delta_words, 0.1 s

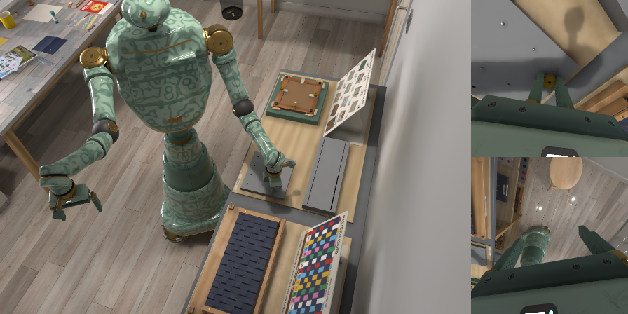R -576 1108 660, 1 100 1, -97 1 -24, 110. L 82 1463 964, 0 100 0, 15 0 -99, 23. Base. Camera 1510, -5 79 62, 100 6 0

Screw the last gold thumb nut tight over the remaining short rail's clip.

R right 0 L up 9 close 8 B500500500
